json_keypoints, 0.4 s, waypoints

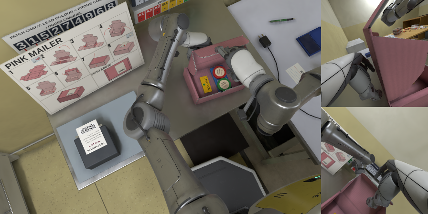R 520 -15 245, 55 -3 -84, 82 20 53, 41, tips 12 11 134, 16 90 135, 7 47 80, -11 44 71. L 621 -26 57, -36 -15 -92, 3 98 -17, 39, tips 12 -13 134, 16 -89 135, 7 -47 80, -11 -44 71. Base. Camera 260 298 975, 26 -10 -96, -37 -93 0
{"right": {"points": [454.8, -11.4, 345.8, 494.9, -21.3, 229.1, 545.6, -8.9, 261.6], "thumb": [12.1, 11.1, 134.2], "index": [16.3, 90.5, 135.4], "middle": [6.9, 46.9, 79.9], "ring": [-10.8, 43.6, 71.1]}, "left": {"points": [664.2, -7.4, 167.6, 622.0, 3.3, 52.0, 620.6, -54.9, 62.2], "thumb": [12.4, -12.6, 133.7], "index": [16.4, -88.7, 135.2], "middle": [6.9, -47.1, 80.0], "ring": [-10.5, -43.8, 70.7]}, "base": [0.0, 0.0, 0.000]}

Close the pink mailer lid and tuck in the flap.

{"right": {"points": [535.8, -15.6, 383.4, 521.4, -22.5, 260.5, 581.2, -10.7, 268.2], "thumb": [11.5, 10.6, 134.2], "index": [16.3, 90.6, 135.4], "middle": [6.9, 46.9, 80.0], "ring": [-11.3, 43.4, 70.5]}, "left": {"points": [664.2, -7.5, 167.6, 622.1, 3.2, 52.0, 620.6, -54.9, 62.2], "thumb": [12.8, -12.0, 133.7], "index": [16.1, -88.4, 135.3], "middle": [6.9, -47.1, 80.1], "ring": [-10.5, -43.8, 70.5]}, "base": [-0.1, 0.0, -0.001]}
